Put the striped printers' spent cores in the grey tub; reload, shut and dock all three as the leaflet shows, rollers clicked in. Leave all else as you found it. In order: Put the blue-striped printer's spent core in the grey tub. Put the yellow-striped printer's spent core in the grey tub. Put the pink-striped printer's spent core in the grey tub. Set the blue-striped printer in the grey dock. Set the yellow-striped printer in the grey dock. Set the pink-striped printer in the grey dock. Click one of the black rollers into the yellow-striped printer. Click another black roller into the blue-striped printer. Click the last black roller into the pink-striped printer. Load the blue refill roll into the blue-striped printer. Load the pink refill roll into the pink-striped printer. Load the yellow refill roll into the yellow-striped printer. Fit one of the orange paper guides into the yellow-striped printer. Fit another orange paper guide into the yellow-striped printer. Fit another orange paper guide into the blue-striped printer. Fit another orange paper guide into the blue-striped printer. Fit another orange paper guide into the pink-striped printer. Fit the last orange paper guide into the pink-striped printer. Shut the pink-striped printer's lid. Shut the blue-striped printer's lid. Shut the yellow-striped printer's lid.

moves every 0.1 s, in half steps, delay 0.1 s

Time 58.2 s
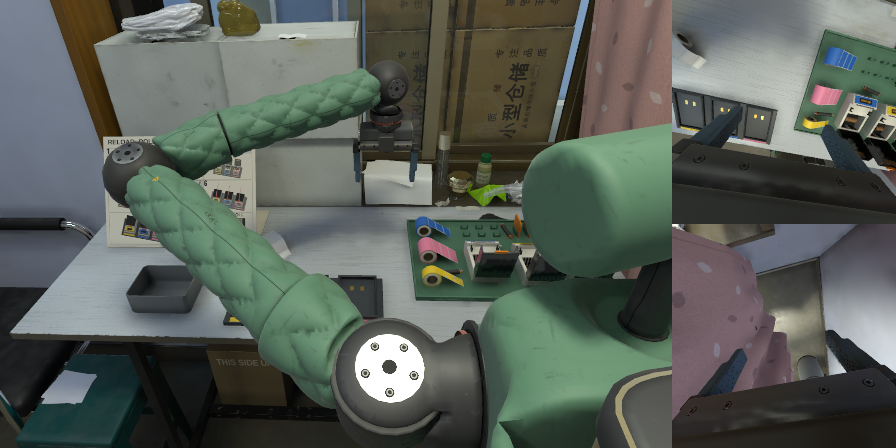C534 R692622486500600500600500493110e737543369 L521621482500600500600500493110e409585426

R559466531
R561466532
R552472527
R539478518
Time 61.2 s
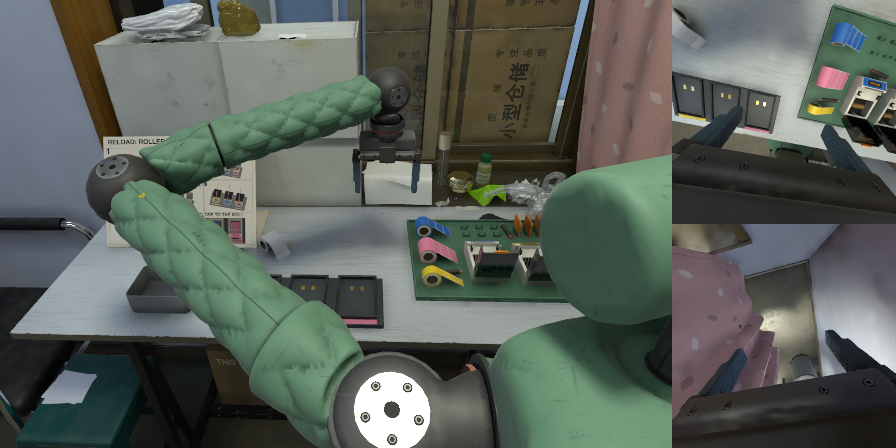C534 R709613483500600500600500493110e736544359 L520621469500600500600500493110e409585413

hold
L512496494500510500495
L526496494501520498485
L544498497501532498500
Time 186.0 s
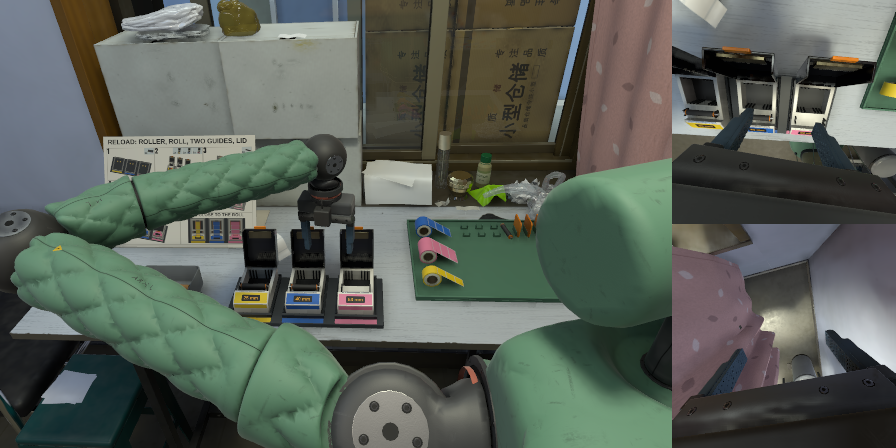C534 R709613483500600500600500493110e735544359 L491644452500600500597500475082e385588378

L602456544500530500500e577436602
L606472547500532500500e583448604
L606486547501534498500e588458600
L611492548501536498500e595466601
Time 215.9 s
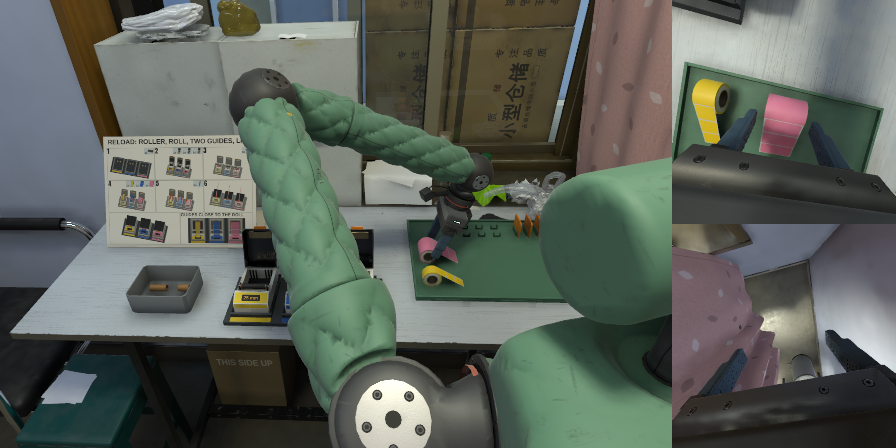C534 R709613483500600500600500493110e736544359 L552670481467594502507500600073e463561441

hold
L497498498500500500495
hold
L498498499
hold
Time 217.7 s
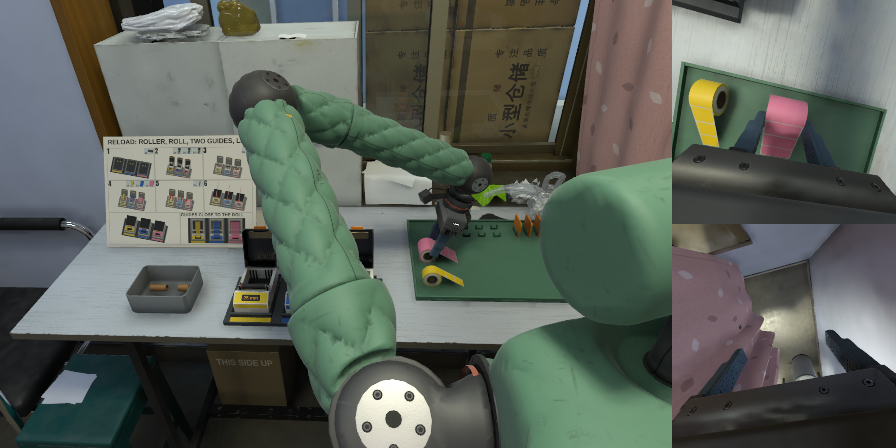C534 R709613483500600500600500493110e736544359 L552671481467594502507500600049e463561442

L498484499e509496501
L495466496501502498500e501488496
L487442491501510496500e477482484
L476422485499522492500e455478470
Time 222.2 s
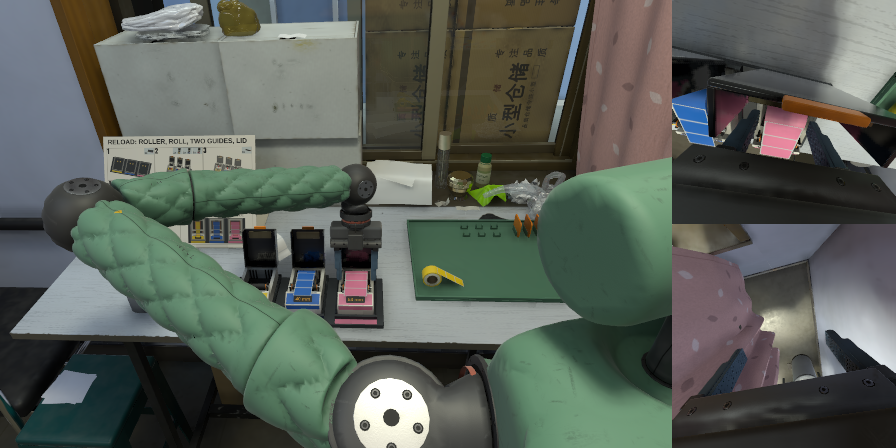C534 R709613483500600500600500493110e736544359 L503666450498597476600500492066e397588399

hold
hold
L500482497
L501466498500498500500
L510458500503490500500
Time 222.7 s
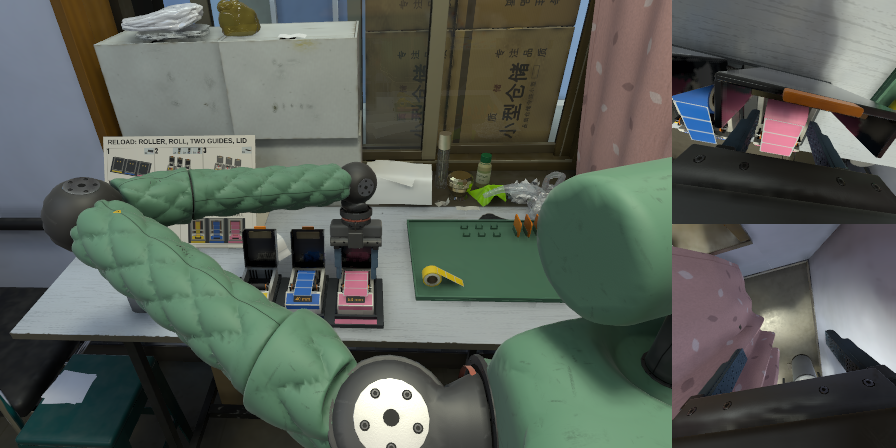C534 R709613483500600500600500493110e736544359 L503664450498597476600500492066e397587399

L520458502507480500496
L541472505513466499500e520474517
L557490507517454500495e529472528
L560496509519448504500
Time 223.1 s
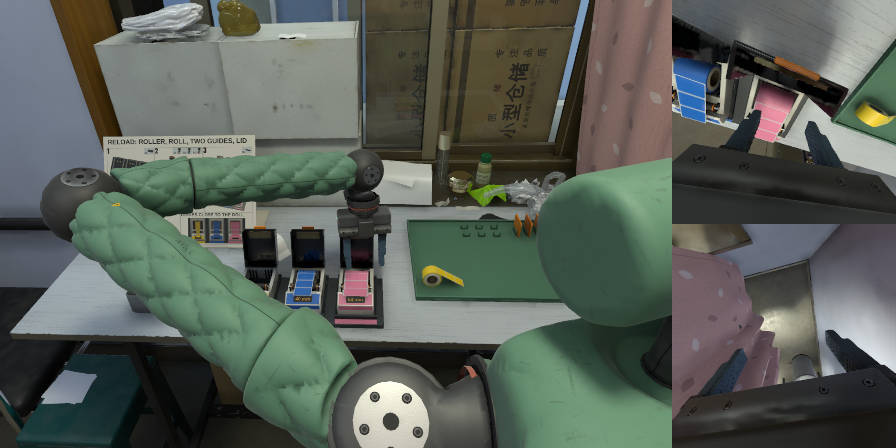C534 R709613483500600500600500493110e736544359 L510658451502599483599500512061e398583400

L559498511518448506496
L560498509520448507500
L557498507519450508500
L556498508517448510500e566458555
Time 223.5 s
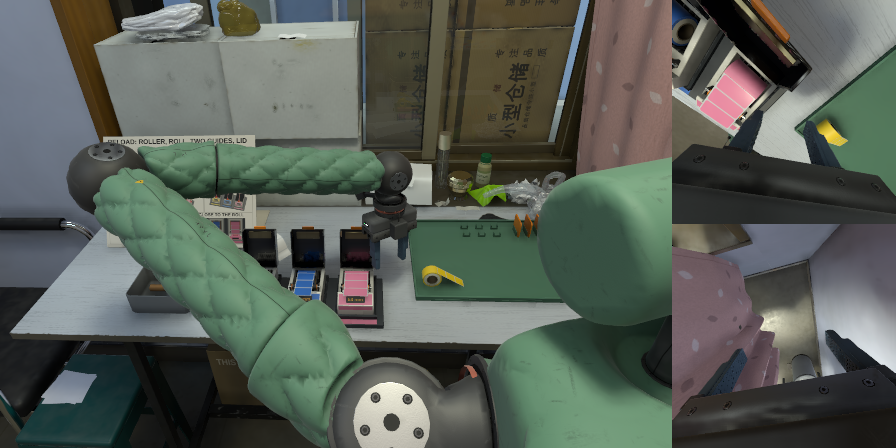C534 R709613483500600500600500493110e736544359 L523658453500600498587501549057e406577407

L556498508515448511495e577452558
L554498507513448512500
L554502504512448514500
L552502503511448515500
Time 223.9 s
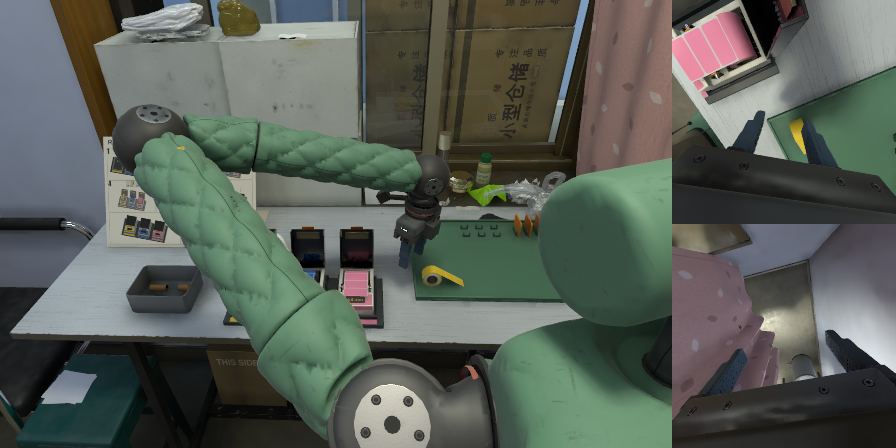C534 R709613483500600500600500493110e736544359 L536658455490599507561501579052e422567419

L551504505511448515495
L549504504508450516500e609466554
L546506501505454516500e605474549
L537504500505464514500
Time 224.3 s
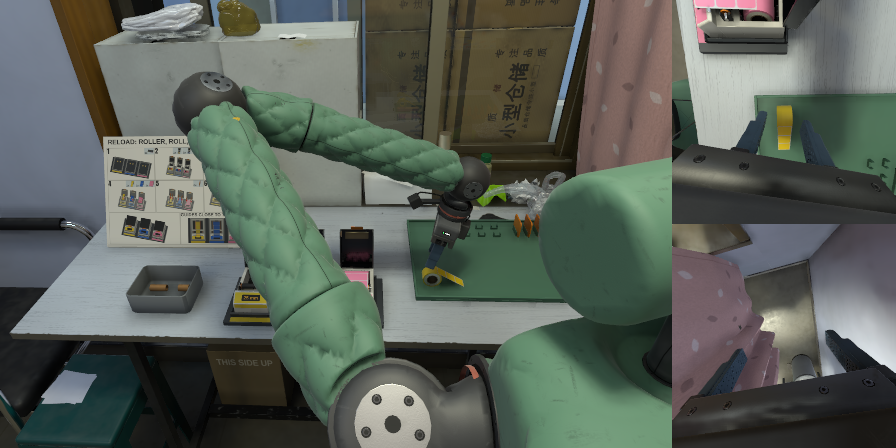C534 R709613483500600500600500493110e736544359 L547659456475597507526500596047e444558431

L528504498503472510500
L516500499501482506500
L507500497500492503500
L501500498500498500500e514500508
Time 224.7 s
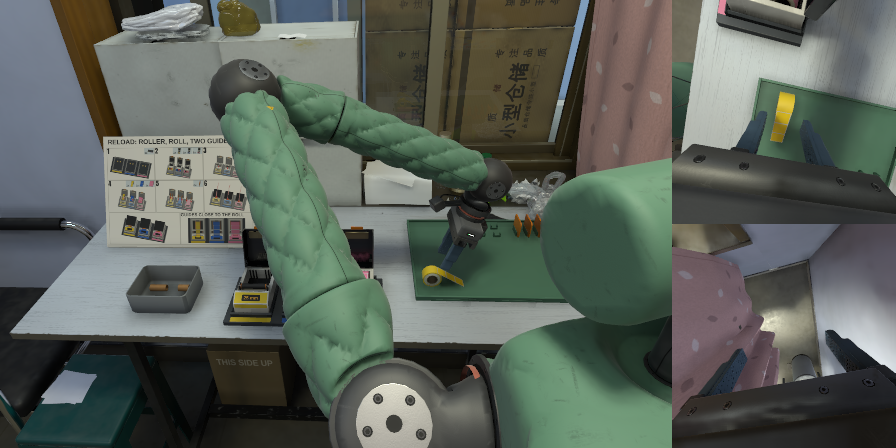C534 R709613483500600500600500493110e735544359 L553661456467594503508500600047e457555436

L498502499e513500507
hold
L498500499
hold
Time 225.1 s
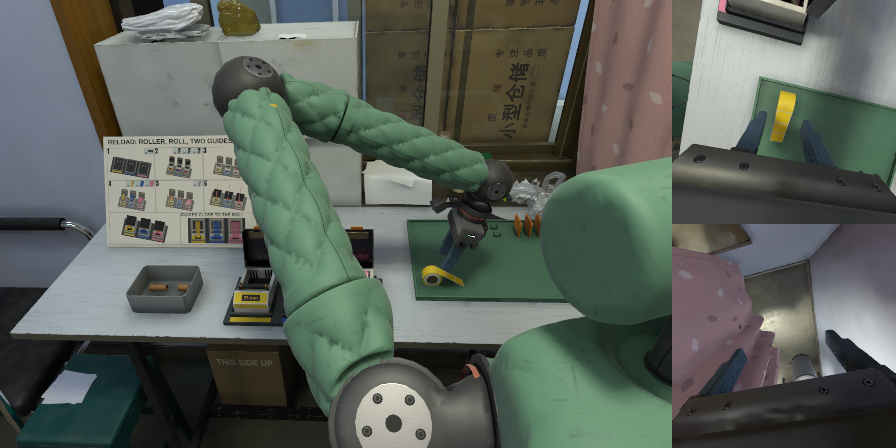C534 R709613483500600500600500493110e736544359 L553661456467594502507500600047e459554436

hold
hold
L494514498e515500506
L488530499502500501500e525492506
L487536501e525492506
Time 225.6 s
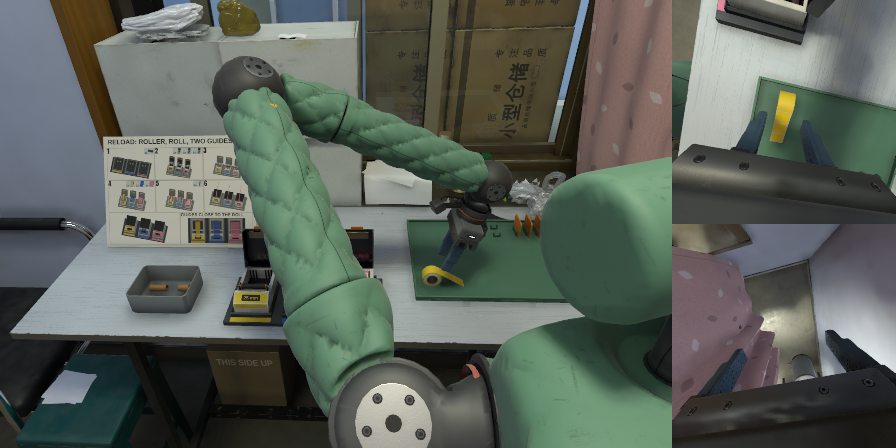C534 R709613483500600500600500493110e736544359 L553663456467594502507500600047e459554436

L487530501500500500500e523496506
L488522499e517500507
L492512497e513502507
L495506496
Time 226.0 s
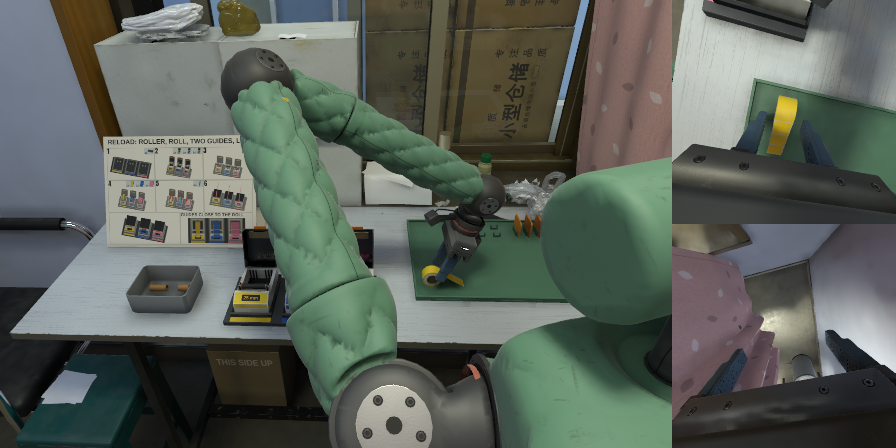C534 R709613483500600500600500493110e736544359 L551670457467594503507500600047e463551436

hold
hold
L498496499500500500495
hold
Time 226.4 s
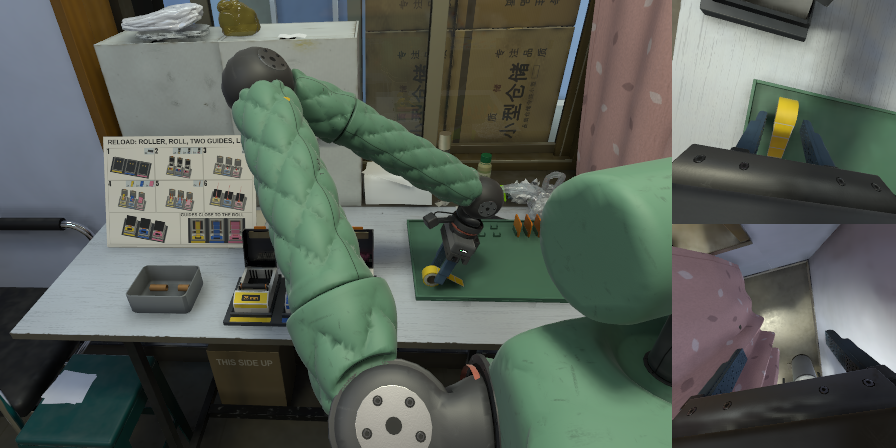C534 R709613483500600500600500493110e736544359 L550671457467594503507500600043e463551436

L498498499500500500495
hold
L498498499500500500495
hold
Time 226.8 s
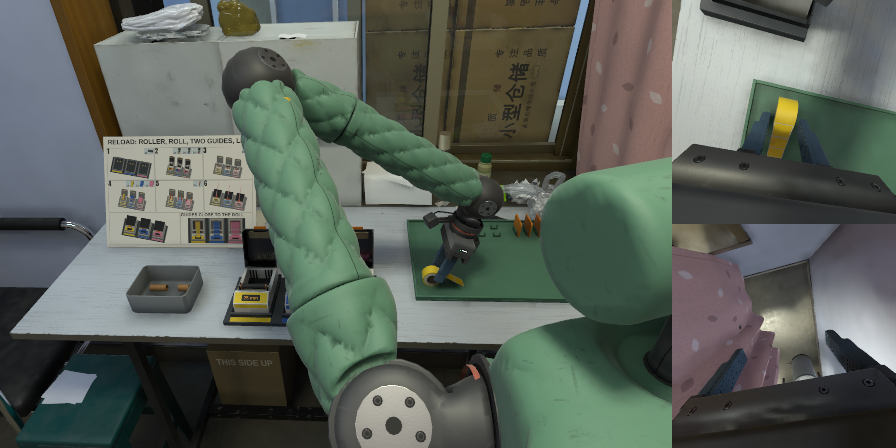C534 R709613483500600500600500493110e736544359 L550671457466594503507500600033e463551436

L500498497501500498495
hold
L498496499500500500495
hold
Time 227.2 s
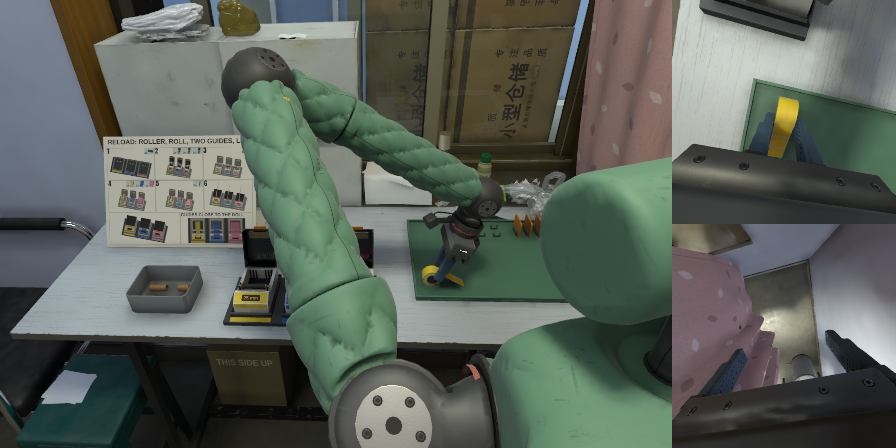C534 R709613483500600500600500493110e736544359 L550671456467594503507500600025e463551436

L498498499500500500495
hold
L497498498500500500495
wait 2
L498498499500500500505
hold
L498490499
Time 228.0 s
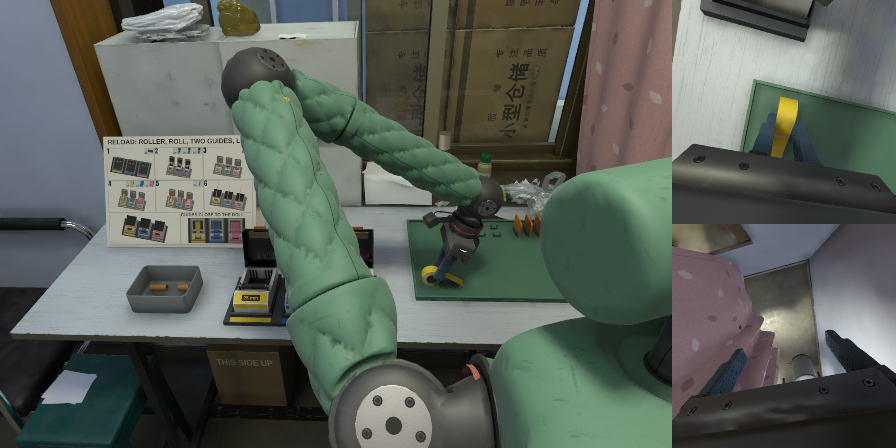C534 R709613483500600500600500493110e736544359 L550671457467594502507500600023e463551436

L498478499
L490460497501504498500
L472442497501512496500
L454428499500518493500e431482455
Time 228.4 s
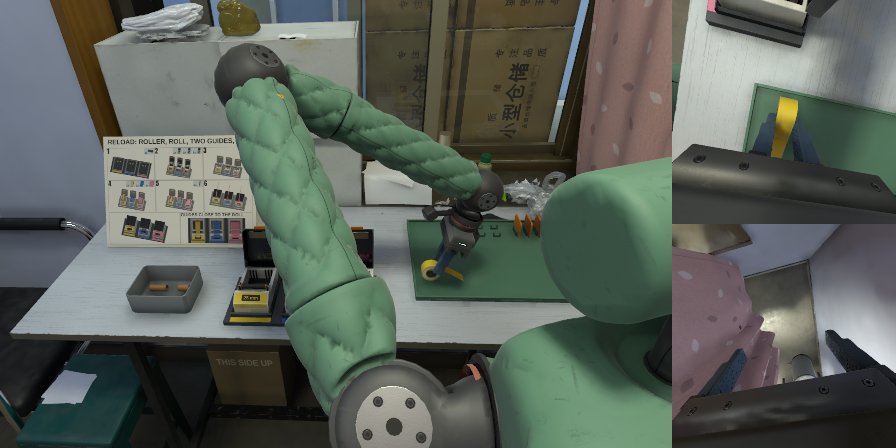C534 R709613483500600500600500493110e736544359 L549665457467594504510500600023e461549434

L440416501499524492500e412484441
L431408500497530490500e397492431
L427408499495532489500e395504427
L418416497495534489500e393518423
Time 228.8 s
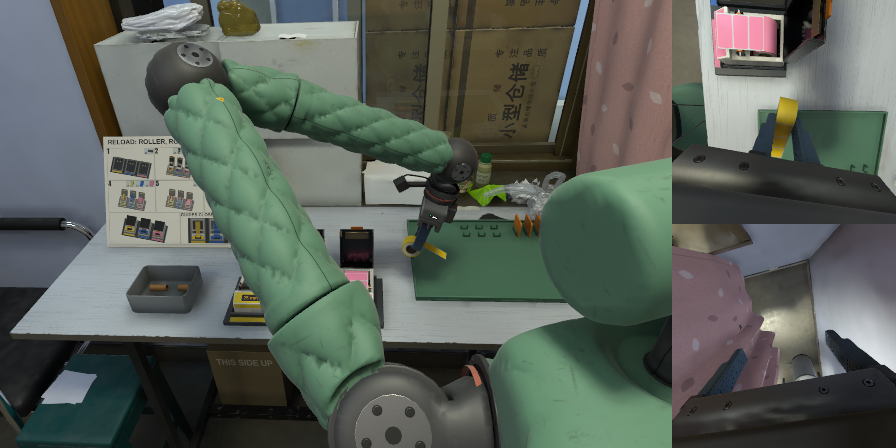C534 R709613483500600500600500493110e736544359 L536647457476597508529499596023e440545420

L410426499494538488500
L401446497492544487500
L391464498491548489500e387574418
L385482496488548489500e400580420
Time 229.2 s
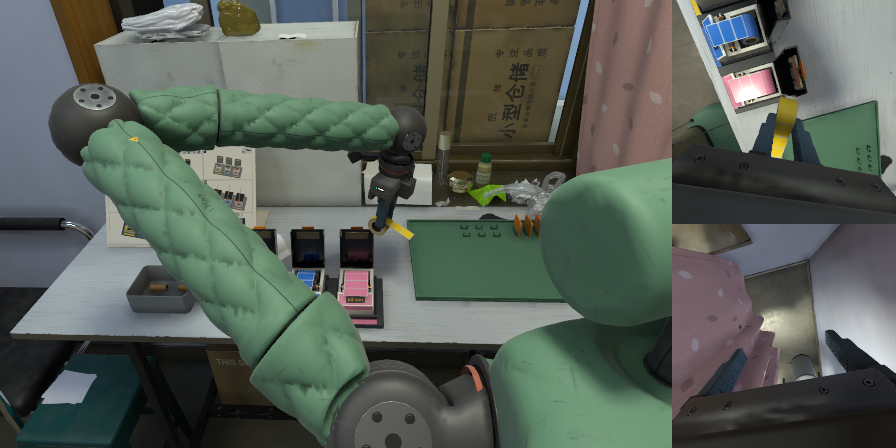C534 R709613483500600500600500493110e736544359 L512632457489599509561500579023e407557395

L383492494487550488500e407590420
L381500493485552489500e420586423
L381504493487552491500e437582430
L390510495487548493500e452572443
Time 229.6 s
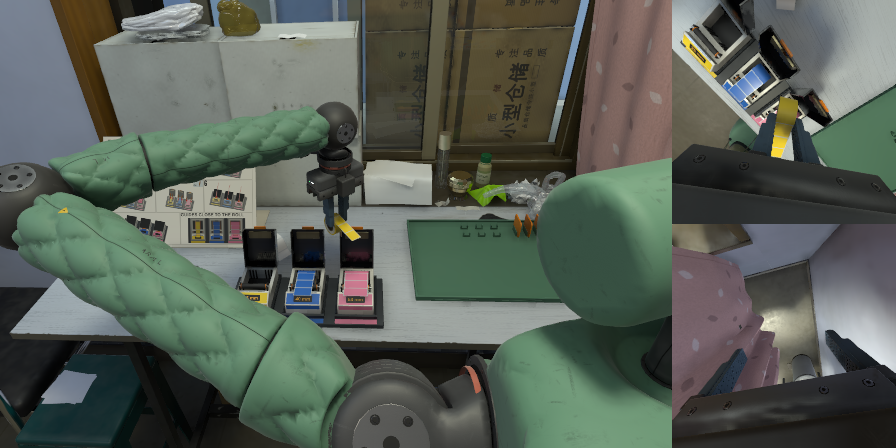C534 R709613483500600500600500493110e736544359 L490632456499600502584500554023e391572381

L400522495486542495500e468562459
L412532496487538498500e475550467
L422538495488534499500
L429542496490530500500e486546485
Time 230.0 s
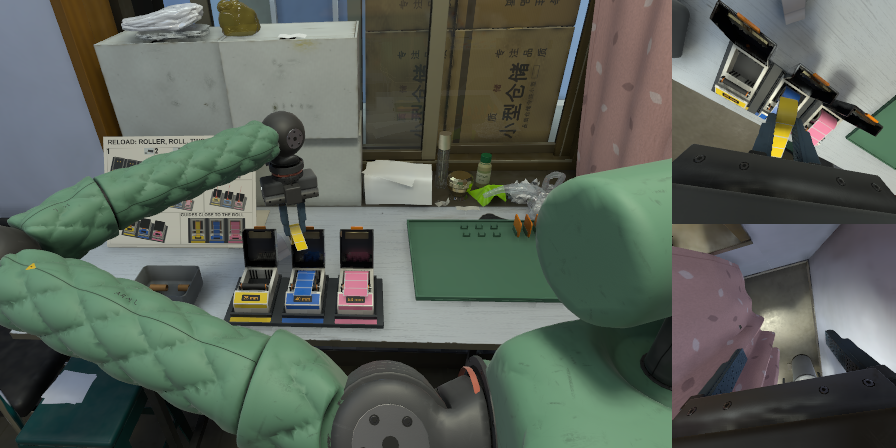C534 R709613483500600500600500493110e736544359 L468637455503600492597499526023e381588368

L432548495490528500500e490546490
L436550496490528500500e493534493
L441550497493526500500e494526491
L451540496494522501500e498512496
